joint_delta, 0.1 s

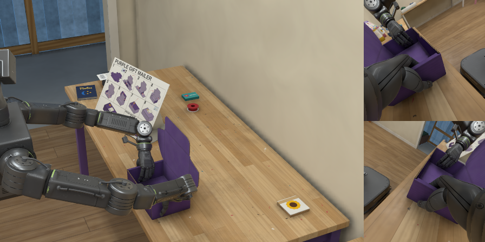R joints 70 24 -91 46 124 -73 -75, 549 -126 805, -26 -1 -97, -2 100 -1, 8, tips 13 30 104, 18 50 106, 3 51 105, -11 52 102, -24 52 92. L joints 66 21 -81 44 116 -76 -72, 549 112 802, -28 -1 -96, -1 100 -1, 9, tips 14 -26 105, 17 -48 105, 3 -48 105, -10 -47 102, -24 -46 92. Torso joints 708. Base. Camera -15 -1616 2118, 35 79 -50, 92 -40 0

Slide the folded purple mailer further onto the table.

R497487500471505485494510t500495499i500506499m500507499r500505500l500505500 L498488501473505488493511t499505499i500492500m500492500r500492500l500492500 B500500500
